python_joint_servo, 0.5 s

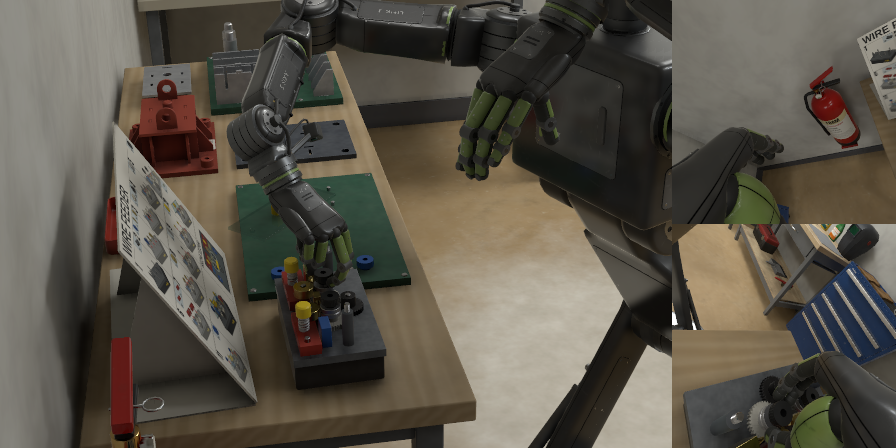R joints 100 45 -112 94 -47 60 103, 443 -142 967, 2 0 -100, -31 95 0, 27, tips 15 26 124, 24 67 125, 7 70 125, -10 42 56, -22 42 51. L joints 128 54 -80 113 95 -100 60, 403 210 1278, 0 0 -100, -100 0 0, 96, tips 15 12 123, 21 -106 124, 4 -106 125, -13 -107 122, -28 -104 102. Torso joints 447. Base. Camera 1109 1028 1766, -45 -76 -47, -85 53 -4
right.servo_j([1.743, 0.784, -1.953, 1.641, -0.824, 1.043, 1.806])
right.gripper.move(0.027)
right.move_thumb(0.015, 0.026, 0.124)
right.move_index(0.024, 0.067, 0.125)
right.move_middle(0.007, 0.070, 0.125)
right.move_ring(-0.010, 0.042, 0.056)
right.move_little(-0.022, 0.042, 0.051)
left.servo_j([2.235, 0.938, -1.389, 1.968, 1.658, -1.749, 1.040])
left.gripper.move(0.096)
left.move_thumb(0.015, 0.012, 0.123)
left.move_index(0.021, -0.106, 0.124)
left.move_middle(0.004, -0.106, 0.125)
left.move_ring(-0.013, -0.107, 0.122)
left.move_little(-0.028, -0.104, 0.102)
torso.move(0.447)
base.move(0.000, 0.000, 0.000)

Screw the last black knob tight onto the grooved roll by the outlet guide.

right.servo_j([1.676, 0.445, -1.889, 1.295, -0.888, 1.707, 0.898])
right.gripper.move(0.029)
right.move_thumb(0.015, 0.025, 0.124)
right.move_index(0.024, 0.068, 0.125)
right.move_middle(0.006, 0.069, 0.125)
right.move_ring(-0.010, 0.041, 0.063)
right.move_little(-0.022, 0.039, 0.058)
left.servo_j([2.236, 0.940, -1.388, 1.971, 1.660, -1.750, 1.042])
